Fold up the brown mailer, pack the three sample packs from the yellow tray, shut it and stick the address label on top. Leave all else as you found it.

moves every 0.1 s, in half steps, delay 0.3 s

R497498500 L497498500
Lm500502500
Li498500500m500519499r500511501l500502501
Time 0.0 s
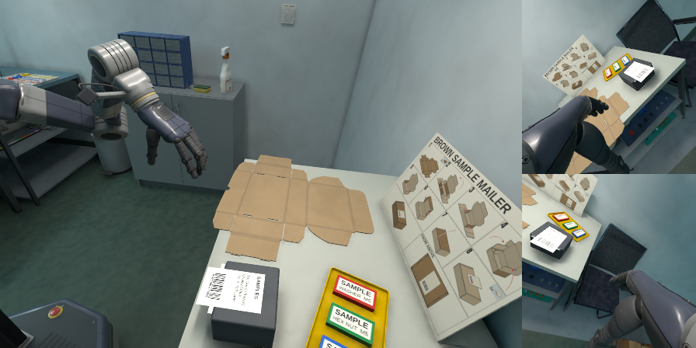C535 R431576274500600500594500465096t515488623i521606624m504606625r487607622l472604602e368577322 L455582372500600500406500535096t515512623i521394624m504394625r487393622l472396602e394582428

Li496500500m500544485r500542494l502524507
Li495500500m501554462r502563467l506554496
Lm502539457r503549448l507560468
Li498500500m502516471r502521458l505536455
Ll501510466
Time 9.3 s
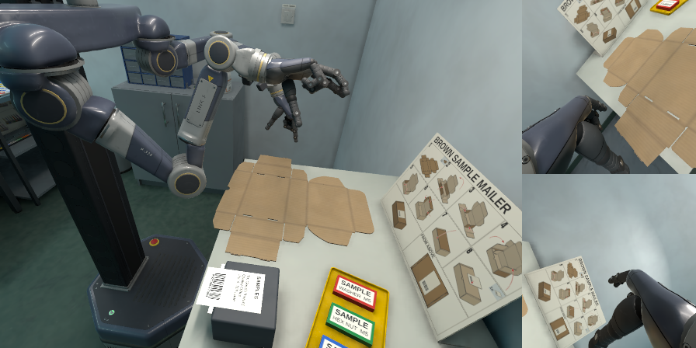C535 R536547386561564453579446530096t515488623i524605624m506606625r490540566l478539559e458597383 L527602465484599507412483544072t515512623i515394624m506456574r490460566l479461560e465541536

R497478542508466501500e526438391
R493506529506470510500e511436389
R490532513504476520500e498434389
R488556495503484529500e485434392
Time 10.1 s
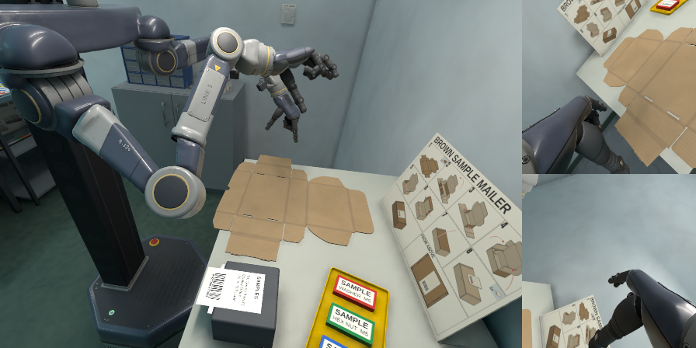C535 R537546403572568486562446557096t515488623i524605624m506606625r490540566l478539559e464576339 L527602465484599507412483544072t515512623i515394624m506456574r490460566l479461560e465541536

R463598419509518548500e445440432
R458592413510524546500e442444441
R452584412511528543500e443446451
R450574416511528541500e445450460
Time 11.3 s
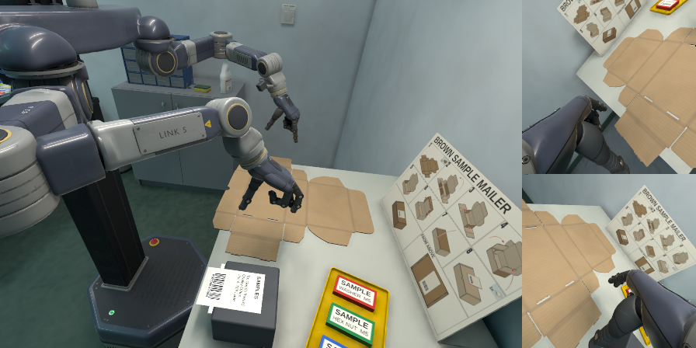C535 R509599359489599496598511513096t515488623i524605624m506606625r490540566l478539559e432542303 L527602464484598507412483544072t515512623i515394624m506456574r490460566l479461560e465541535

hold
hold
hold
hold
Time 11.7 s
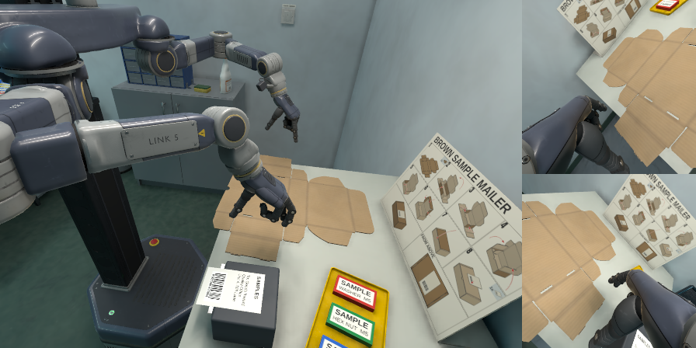C535 R505602354482598499598518506096t515488623i524605624m506606625r490540566l478539559e428540302 L527602464484598507412483544072t515512623i515394624m506456574r490460566l479461560e465541535

hold
hold
R496498501
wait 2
R500502500 L500504500
R504526499 L502526499
R509550498 L506552498
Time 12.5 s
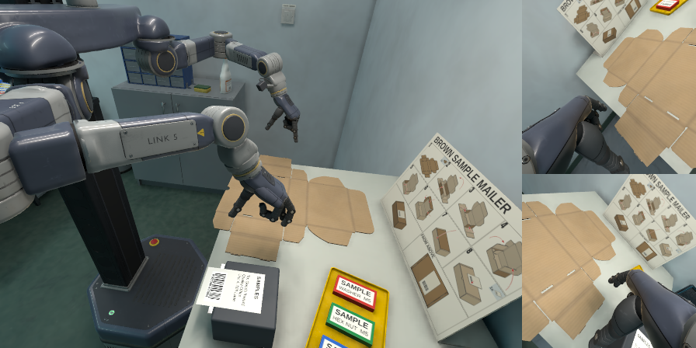C535 R505602355482598499598518506096t515488623i524605624m506606625r490540566l478539559e428540301 L527602464484598507412483544072t515512623i515394624m506456574r490460566l479461560e465541535

R509562498e513532502 L509564498
R509562498499500498500 L509562498502500499500
R509558498 L506560498e511524491
R506554498e508528504 L503556497
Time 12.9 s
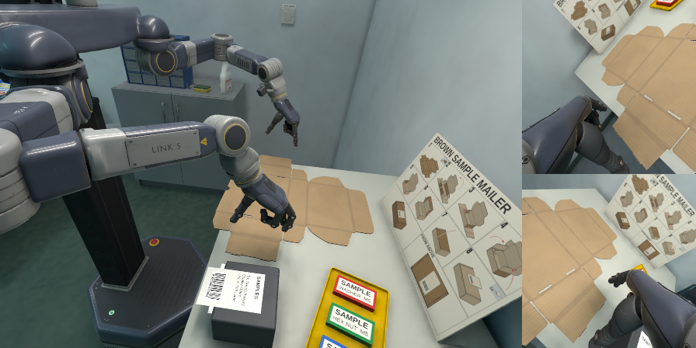C535 R506607354482598499598518506096t515488623i524605624m506606625r490540566l478539559e429544302 L528608464484598507412483544072t515512623i515394624m506456574r490460566l479461560e466544535

R502544499 L500544500
R496532501 L496532501
R483518504500498500500 L480518504500498500500
R473504505 L464502507500496500500
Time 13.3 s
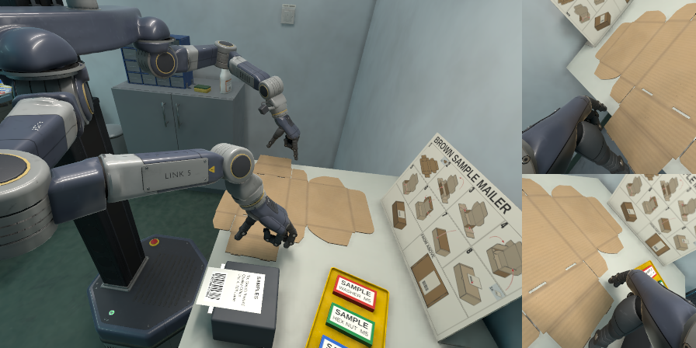C535 R508621354483598499598517506096t515488623i524605624m506606625r490540566l478539559e432550303 L530621464484598508412482544072t515512623i515394624m506456574r490460566l479461560e468550533

R465502506500498500500 L457498508
R463500505500496500500 L457498508500498500500
R464500504 L458500507500498500500
R467500504500498503500m501498501e485496494 L458500507500498500500
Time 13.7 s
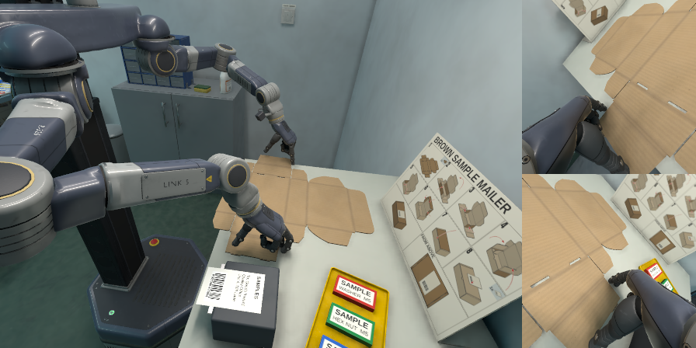C535 R506625354483599499598517507096t515488623i524606624m506608625r490540566l478539559e430553302 L526626464484598508411482543072t515512623i515394624m506456574r490460566l479461560e466553534

R465500506500498503500e485494494 L458500507500498500500
R465500506e486494496 L458498507500498500500
R465500506501496502500m500497500 L457498508501496502500
R468502506 L460500508
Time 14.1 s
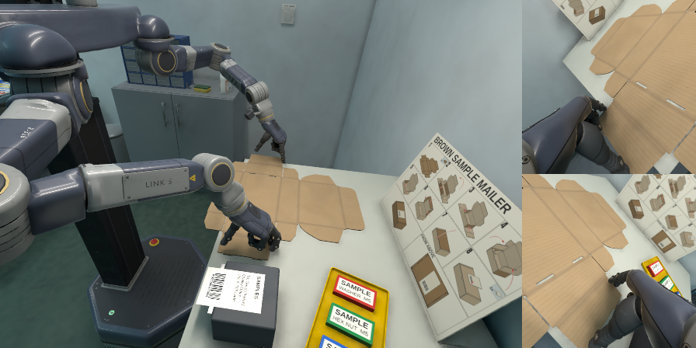C535 R499625355484599498598516509096t515488623i524606624m506608625r490540566l478539559e425553301 L517626466485599507410483541072t515512623i515394624m506456574r490460566l479461560e461553538

R480500504 L477500504
R491500502498500501500
L498500501
hold
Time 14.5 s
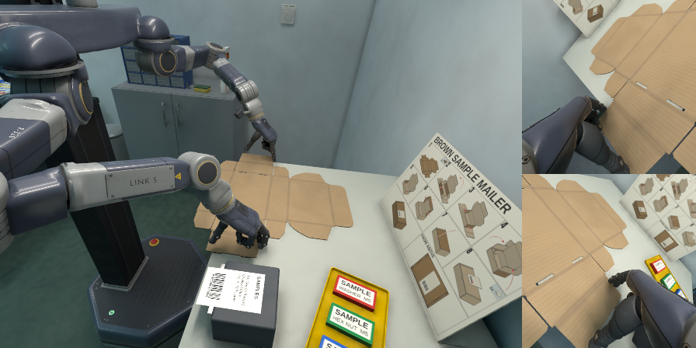C535 R492625356484599498598516511096t515488623i524606624m507606625r490540566l478539559e420552299 L509626467484598507410483539072t515512623i515394624m506456574r490460566l479461560e455553542

R499496498t500504501i500493501m500494500 L499496498t500496501
R504480502t500512501i500485501m500487500 L510476494t500488501e515482493
R508464509503502497500i500486501m500487500 L528460490e527472485
R502468530505508490500t500513500i500489500m500488500 L553464476502502506500t500489499e552474469
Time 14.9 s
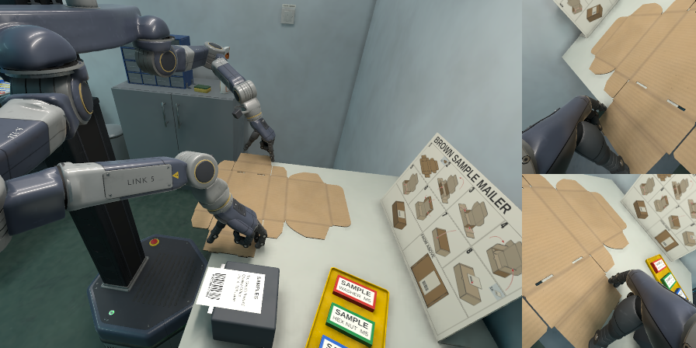C535 R491625357483599498598517511096t515488623i524605624m506605625r490540566l478539559e420552299 L508626468484598507410482539072t515512623i515394624m506456574r490460566l479461560e455553542

R493484553506514485500t500506500i500496500m500495500 L574478458505502509500t500490493e578488444
R487494571509516479500t500506500i500497500m500495500 L588486449505502509500t500487486
R485498575509518477500t500506500 L591490446503502510500t500489484e580498421
R482500578509518477500t500517500i500493500m500492500r500501498l501500498 L591490446503502510500t500495491
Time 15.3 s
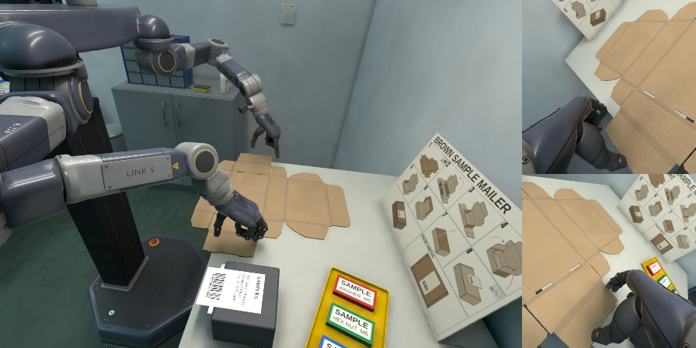C535 R492620359486599500599514509074t515501624i524589626m506591625r490540566l478539559e421551299 L514620465482598508410480539059t515499624i515394624m506456574r490460566l479461560e461549538

R481500576507518478500t500504500i500498500m500498500r500501500l501500500e537574531 L591488446505502509500t501494495i500504502
R484500571507514481500t500497500i500501500m500501500r500500501 L584494450505502509500t501487496i500519504m500500498r500500498l500499498
R488504563507512484500l500500501 L577500455505502509500t501499498i500506501m499500500r500500499l500499500
R488508554505508490500 L571504460505502509500t500503500i500507499m500500501
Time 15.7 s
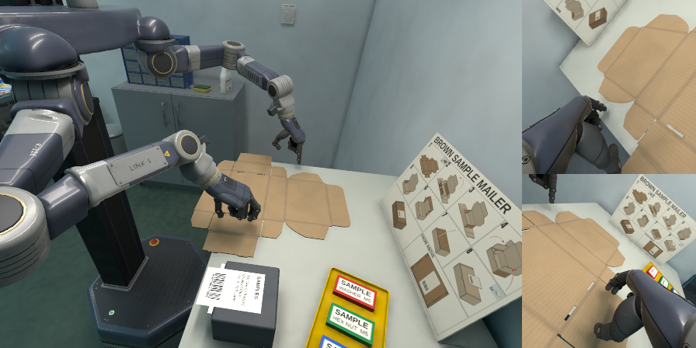C535 R490619376503600507600497496058t515511624i524585626m506584625r490540566l479539559e426565303 L534617453474596512413472540045t515485608i515394624m506456574r490460566l479461560e479548522

R490508547502504496500t500498500e540534537 L562508465506502508500m500500501r500500501l500500501
R494510539500502497500e537522531 L551510470506500508500i500503497
R496508532 L545508475505500506500i500507487
R497510524 L531506481504500505500i501511482
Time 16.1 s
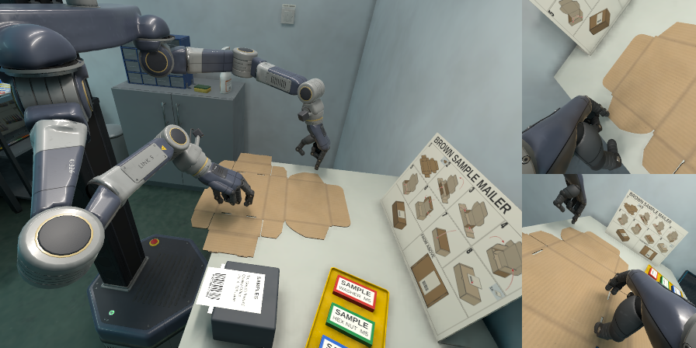C535 R488620390516598511598486486061t515509624i524585626m506585625r490540566l479539559e433579312 L552617443466593516417463541034t516481606i515408627m506456574r490460565l479460559e490550500

R497516515 L513504491501500502500i501510485
R496516508 Lt500491498i500508502m500500499r500500499l500500499
Lt500501500i499498502m501500500r500499500l501500500
R497502503 Lt500496499i501506495m500500499r500500499
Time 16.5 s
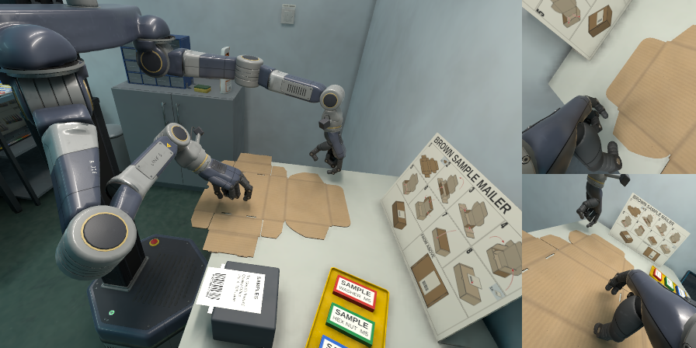C535 R487622397517598511598485485062t515508624i524585626m506585625r490540566l479539559e440583318 L561619437461590520419456540029t516482607i516419614m506456574r490460566l479461560e494552478

L497498503t501491498i503514489m500500497r500500497l500500498
Lt502483495i504518490r500500497l500500497
Lt500507501i499493502m500500502r500500501l500500501
Lm500500502l500500502
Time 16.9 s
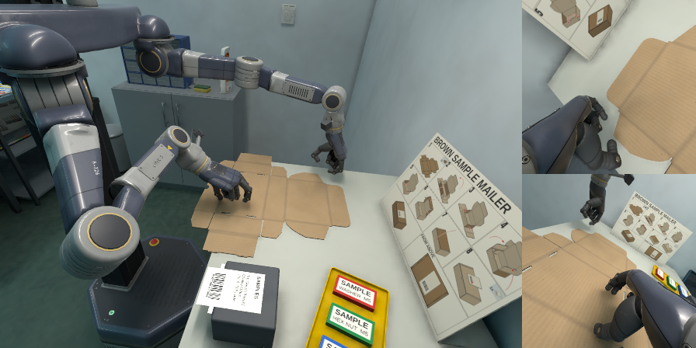C535 R487624398517598511598485485062t515508624i524585626m506585625r490540566l479539559e440584319 L562619437461590520419456540024t516480606i516425610m507456574r490460566l479461559e494553476

Lt499513503m500500502
L495498504m500500501
hold
hold
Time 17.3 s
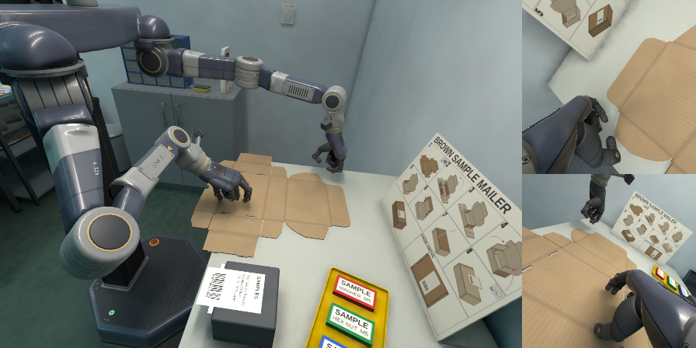C535 R487625398517598511598485485062t515508624i524585626m506585625r490540566l479539559e440584319 L562619437461590520419456540021t517478606i517428607m506456573r490460565l479461559e494553477

hold
R498502501
R498506501
R498510501
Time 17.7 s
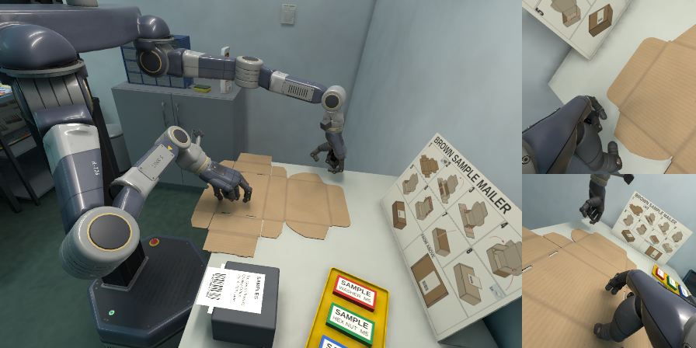C535 R487625398517598511598485485062t515508624i524585626m506585625r490540566l479539559e440584319 L562619438461590520419456540027t516482607i516424608m506456574r490460566l478461559e494553477

R499512498
R497514500
R498514501
R498514501
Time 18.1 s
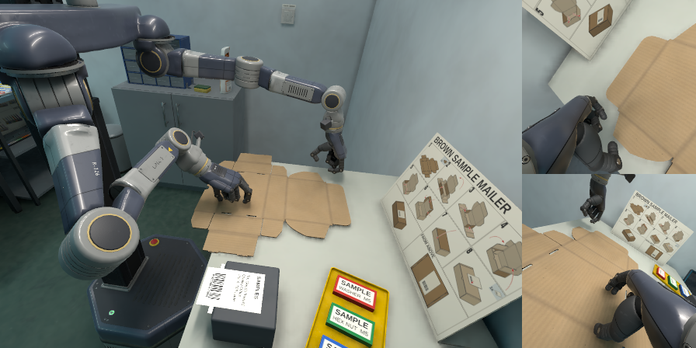C535 R487626398517598511598485485062t515508624i524585626m506585625r490540566l479539559e439585319 L562619437461590520419456540027t516482607i516424608m506456574r490460566l478461559e494552477

hold
Rm500500501
hold
hold
L497516503
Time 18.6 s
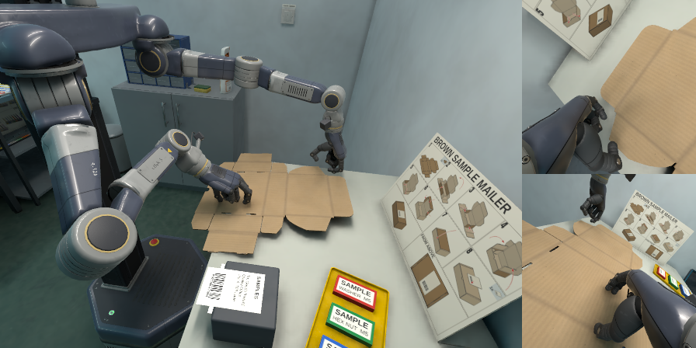C535 R487627398517598512598485485062t515508624i524585626m506586625r490540566l479539559e439585319 L561619438461590520419456540027t516482607i516424608m506456574r490460566l478461559e494553477

L494534502
R499512498m500500501 L494540502
L493536501
L484522503
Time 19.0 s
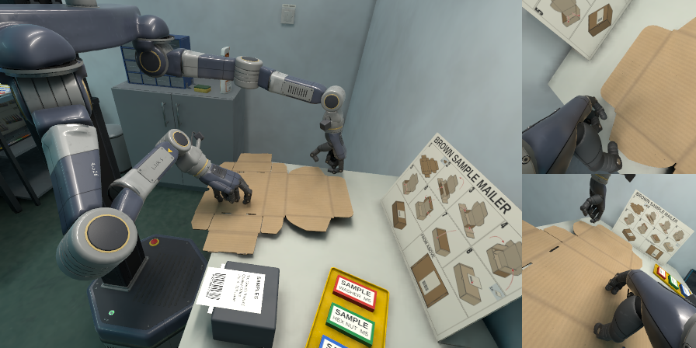C535 R487627398517598512598485485062t515508624i524585626m506586625r490540566l479539559e439585319 L561620438461590520419456540027t516482607i516424608m506456574r490460566l478461559e494553477

Rm500501501 L475506505e500496537
R498512501 L471500506
L473498505
L483498501
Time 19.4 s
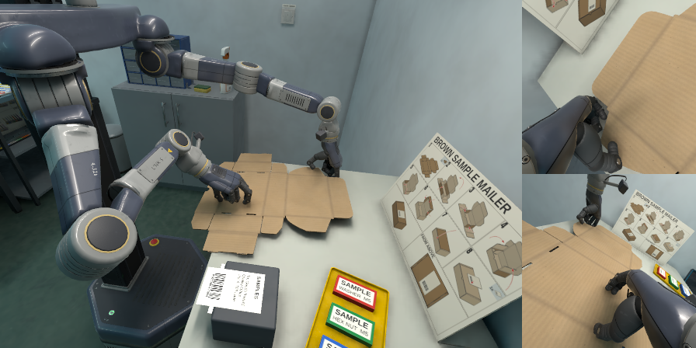C535 R487627398517598512598485486062t515508624i524585626m506585625r490540566l479539559e439585319 L559628438461590520419456540027t516482607i516424608m506456574r490460566l478461559e493557479

hold
Rt499500501
hold
hold
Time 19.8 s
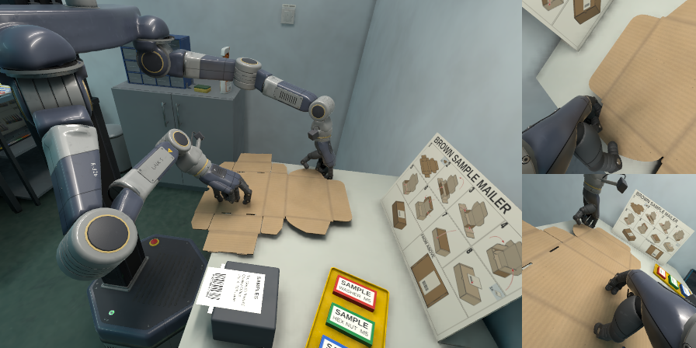C535 R487626398517598512598485485062t515508624i524585626m506585625r490540566l479539559e439585319 L554628439461590520419457540027t516482607i516424608m506456574r490460566l478461559e493556487

hold
Rt500502500i500499500m500498500r500500499 L500500500
R500512500t500508499i500496499m500495499r500500497l500500498
Rt501514499i499493500m500492499 L500500500
R500510500i500495500m500493499r500500497l501500497
Rt501509500i500499500m500497500r500500497
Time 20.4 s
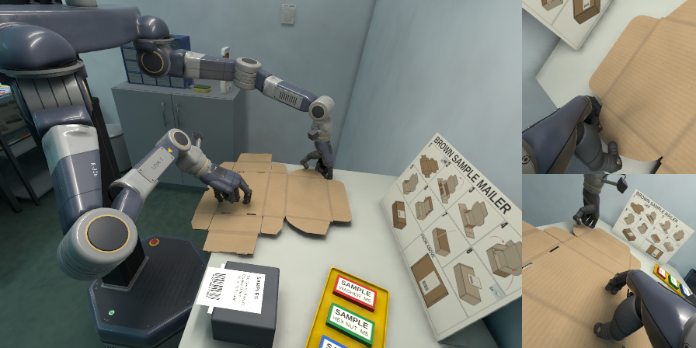C535 R487626398517598512598485485062t515509625i524585626m506585625r490540566l479539559e439585319 L555628439461590520419456540027t516482607i516424608m506456574r490460566l478461559e493556486

Rt501505500i500503500m500501501r500500497l501501498
R503512497500500503500t500502500i500505500m500503501r500500497l500500498
R504516499501500510500t500501500r500501498l500501498
R506518498501500517500t500499500i500503500m500504501l500501499
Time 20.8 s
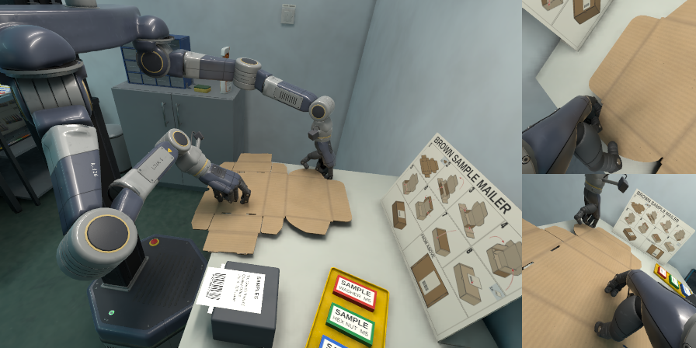C535 R486627399516598512598486486054t515510625i523579625m506580624r490540562l479539556e439585319 L555628439461590520419456540027t516482607i516424608m506456574r490460566l478461559e493556486

R504520499503500519500r499501501l500500501
R504520499503502519500t500499500r499500502l500499502
R502520499501502520500t500499500i500501500m500505502r500500503l500499502
R502520499501500520500l500500502
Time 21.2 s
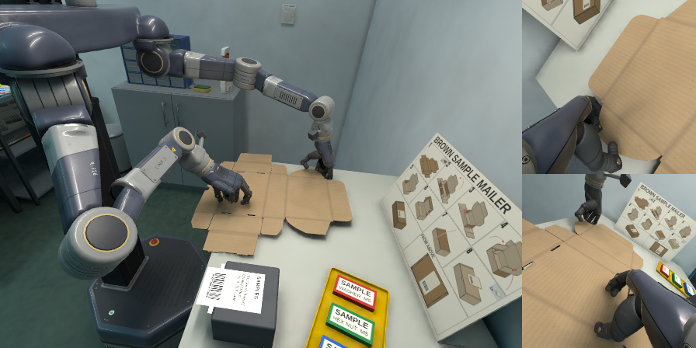C535 R487627398509599513599493486057t515510624i523584625m506579624r491541560l479540554e440585319 L555628439461590520419456540027t516482607i516424608m506456574r490460566l478461559e493556486

R499522498502500524500m500508503r500500502l500500502
R499524498502500521500m500510503r500500502 L500500500
R500502500499500496500m500512503r500500502l500500502
Rm500513504r500500502
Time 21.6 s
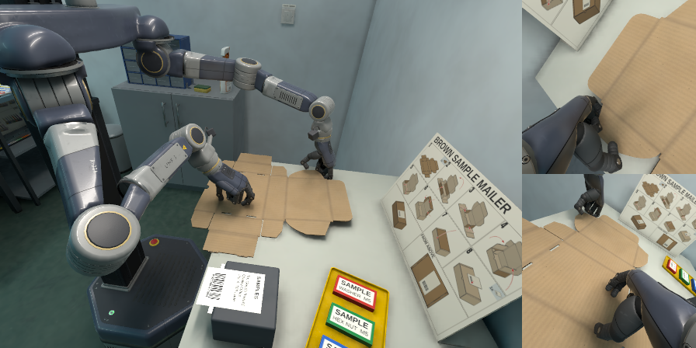C535 R488627398497599514599505485058t515508624i523584625m506578623r490541563l478540556e441584319 L555628439461590520419456540027t516482607i516424608m506456574r490460566l478461559e493556486

Rm500512502 Li500500499
Rm500509502
Rm500509502l501499501
Rm500509502
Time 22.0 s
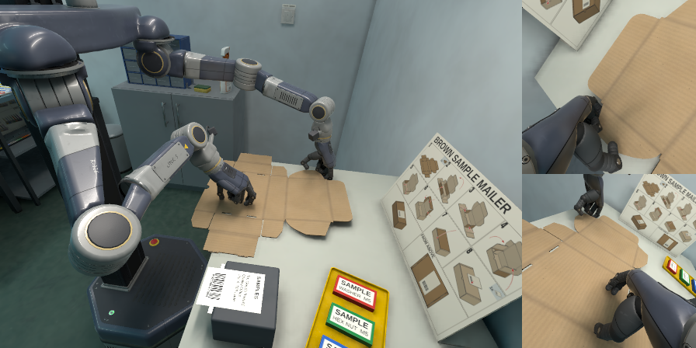C535 R489626398498599515599504485061t515508624i523586625m506584625r490541565l478540559e441584319 L555628438461590520419456540027t516482607i516424608m506456574r490460566l478461559e493556486

R499508498500500506500
R496518498500500516500
R496526498501500523500
R493528498m499508502
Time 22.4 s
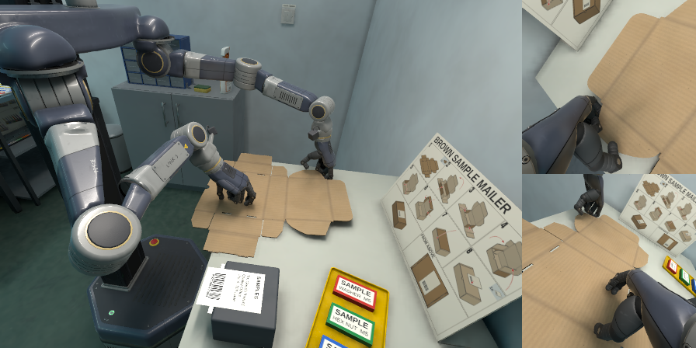C535 R488626398497599514599505485062t515508624i523586625m506585625r490541566l479539560e442584319 L555628439461590520419456540028t516482607i516423607m506456574r490460566l478461559e493556486

R492528499502500512500
Rm498508504 Li500501501
hold
Rm498508505 L499496498
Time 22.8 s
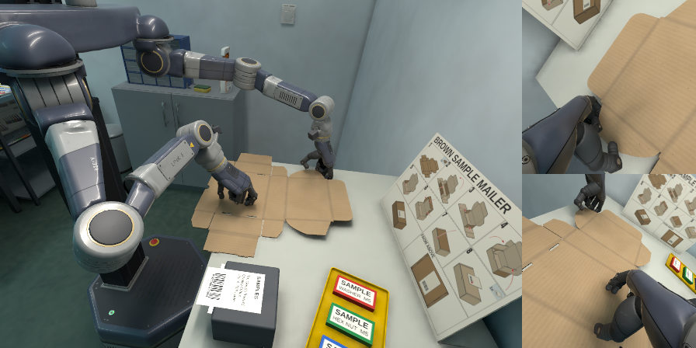C535 R488626398491599514598511485063t515508624i523586625m507586623r490541566l479539560e443583320 L555628439461590520419456540028t516482607i516423607m506456574r490460566l478461559e493556486

R492528499 L496478501498500494500i500502500
Ri501500500m498509505 L490458503495502488500
R489526499m497509506 L485446504492502488500i500502499
Rm497510506 L480440504494502490500
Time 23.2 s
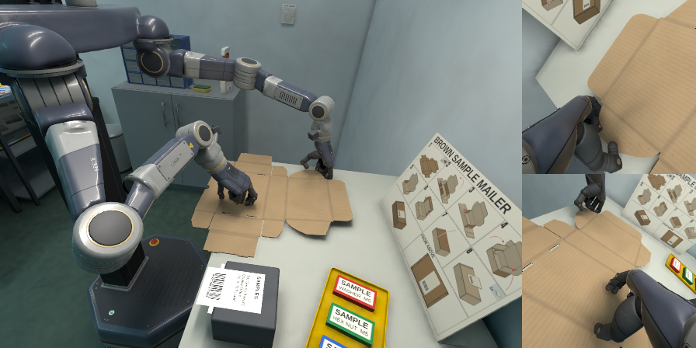C535 R489626398492599515598510486062t515508624i523586625m507585623r490541566l479539560e443583320 L554627438461590519419457540027t516482607i516423608m506456574r490460566l478461559e493556486

Re494508502 L471432503494502490500e486460554
R490528498 L463428505492502488500e482458562
L451428507493502485500e475458563
R490528498 L444430508493502485500
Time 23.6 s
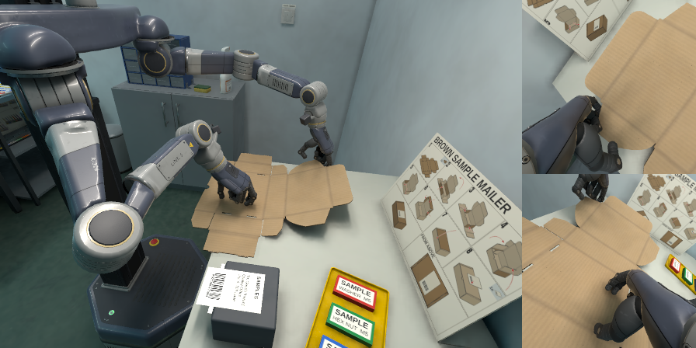C535 R489626398492599514598510486062t515508624i524586625m506585625r490541566l479539560e443583320 L551616439470594516416466543027t516482607i516423608m506456574r490460566l478461559e491551497

Rm498510504 L435438510492502488500i500502499
R490526498 L430444510494504492500
L425454511496508495500e465472548
L421462512499512498500i500502499e465472543
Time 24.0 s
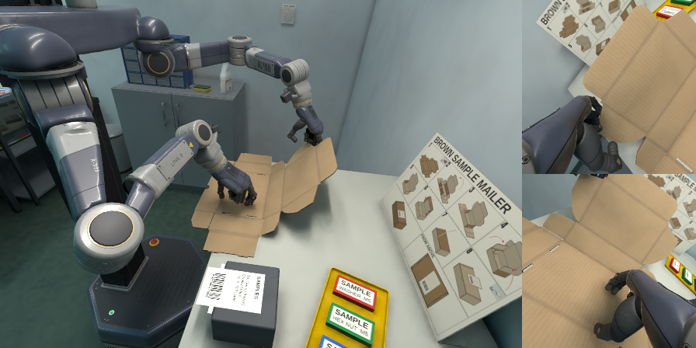C535 R489625398492599515598510486062t515508624i524586625m506585625r490541566l479539560e443584320 L540600441482598511414479545027t516482607i516424608m506456574r490460566l478461559e485542511

Rm499510503 L418470512500514500500e466482540
L417480513500514500500e464490538
L415488514500514503500i500502499e463492537
L431494511500510503500
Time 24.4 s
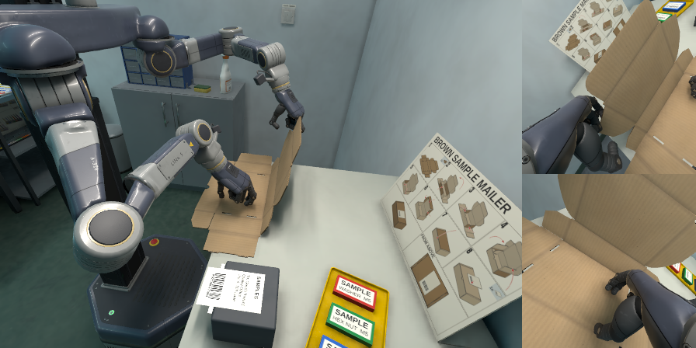C535 R488625398492599514598511486062t515508624i524586625m506586626r490541566l479539560e443583320 L524591444486599509416483552027t516482607i516424608m506456574r490460566l478461559e477535523

L497500500501500502500i500501499
L565506487501490502500
L595516479500486503500e542510459
L595526479500486500500e542512454
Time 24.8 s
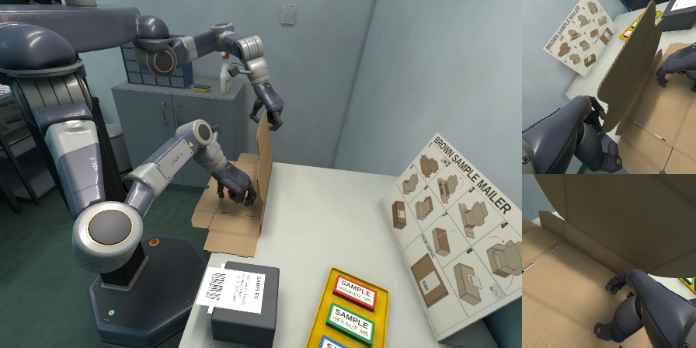C535 R488625398492599514598511486063t515508624i524586625m506586626r490541566l479539560e443583320 L509589447487599510420483558027t516482607i516424607m506456574r490460566l478461559e469534531

Rm499509502 L591536481501488502500e541518452
L585544483503488503500
L584554484506492508500
L573554488506496510500i499500501
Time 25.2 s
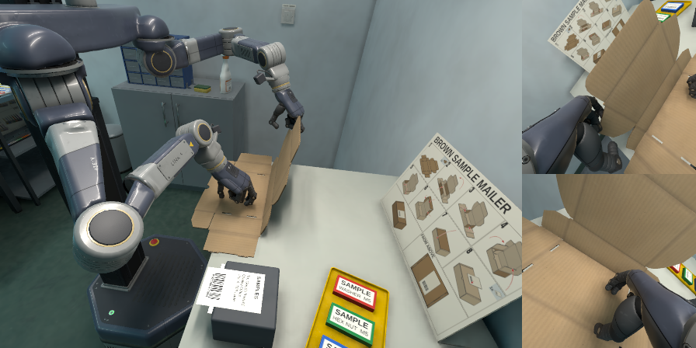C535 R489625398491599514598511486062t515508624i524586625m506585626r490541566l479539560e443583320 L528593443485598509415482550027t516482607i516425607m506456574r490460566l478461559e477536523

L543536492i500499501
hold
L500500500502500499500
Rm498509504
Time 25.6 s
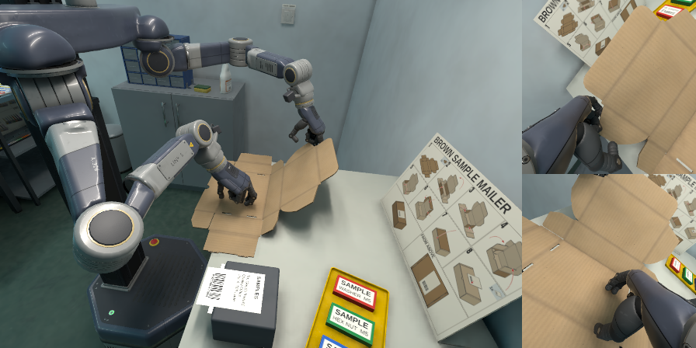C535 R488626398491599515598511486062t515508624i524586625m506586624r490541566l479539560e443583320 L544603440477597511414474545027t516482607i516424607m506456574r490460566l478461559e486542510

hold
R493526498
hold
R490528498m499509504 L502500499
L503500497
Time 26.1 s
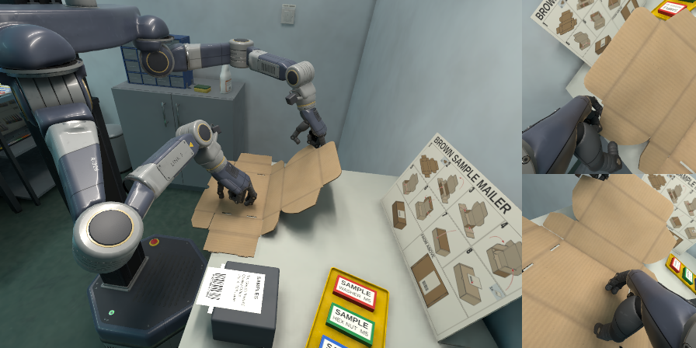C535 R488626398491599515598511486062t515508624i524586625m506586625r490541566l479539560e443583320 L545604440477597512414474545027t516482607i516424608m506456574r490460566l478461559e487543509

hold
Rm498509505
hold
hold
R489514496m498509504
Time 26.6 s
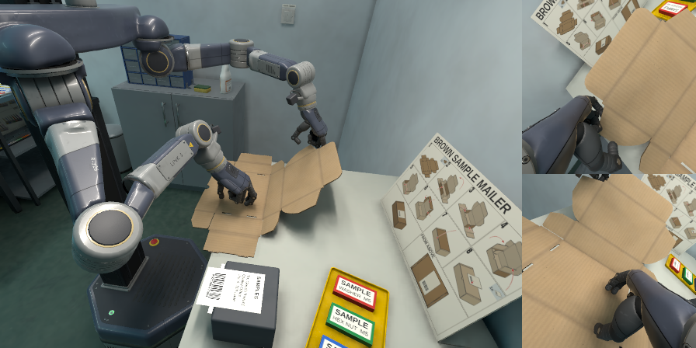C535 R488626398492599514598510486062t515508624i524586625m507585625r490541566l479539560e443583320 L545604440477597512414474545027t516482607i516424608m506456574r490460566l478461559e487543508

R487490490502500512500e502488493
R492480465500494506500m498507502e480476470
R497478432499488496500m499502500e437470444
R496482409497484490500m501494497e404464430
R496488399497480487500m502492497e382460435 L494498500
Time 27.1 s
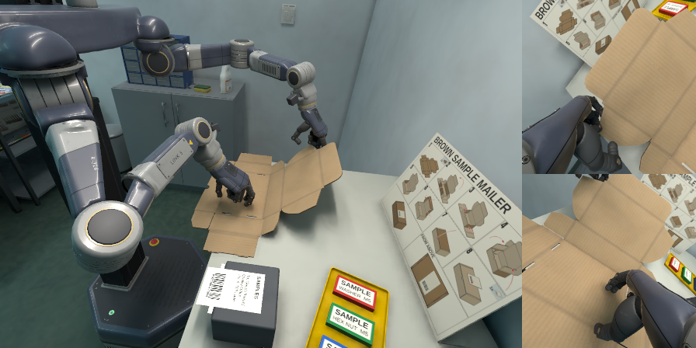C535 R487624397489598514598513487066t515508624i524586625m505593629r490541566l479539560e443582319 L545604440477597512414474545027t516482607i516424608m506456574r490460566l478461559e487544508

R501494399497480487500e382456448
R506498405497484490500m500498499
R514504420496490493500
R522510437
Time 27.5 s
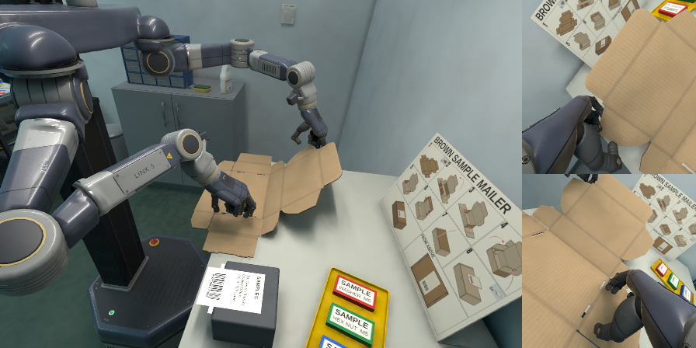C535 R487620376496599511600504499063t515508624i524586625m506587626r490541566l479539560e424575306 L545604440477597512414474545027t516482607i516424608m506456574r490460566l478461559e487543509

R522520458499498498500
R513528478
R504522492
R499510498
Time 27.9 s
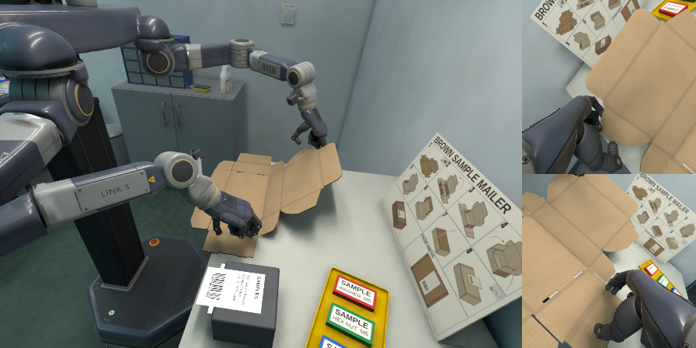C535 R492622360499600508600500506063t515508624i524586625m506586626r490541566l479539560e408568300 L545604440477597512414474545027t516482607i516424608m506456574r490460566l478461559e487543508

hold
hold
hold
R498502501
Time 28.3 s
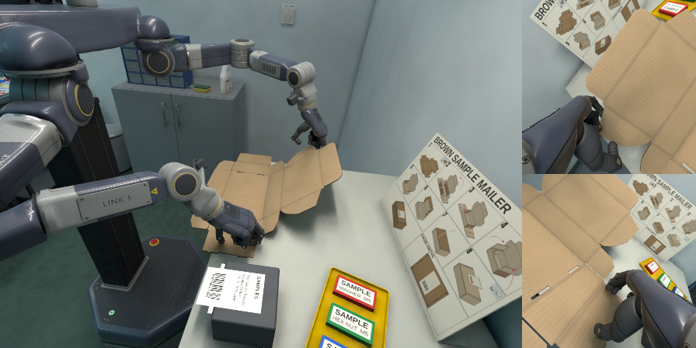C535 R493626358499600508600500506063t515508624i524586625m506586626r490541566l479539560e406569301 L545604440477597512414474545027t516482607i516424608m506456574r490460566l478461559e487543509

R498508501
R498512501
R497514503
R496518501501500502500
R496524501m501501501
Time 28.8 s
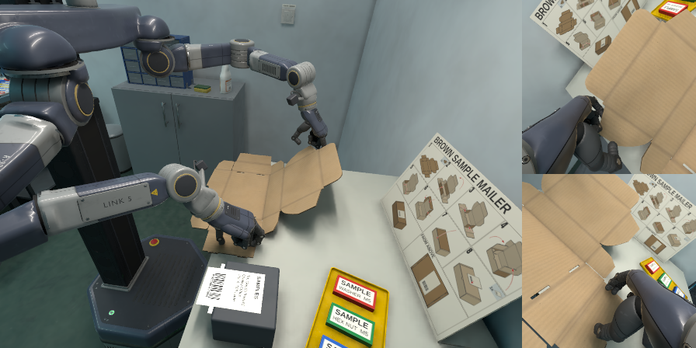C535 R493627358500600508600500506062t515508624i524586625m506585625r490541566l479539560e406569301 L545604440477597512414474545027t516482607i516424608m506456574r490460566l478461559e487543509

R496530501
R496534501
R494536500m501502502
R494536500t501502501
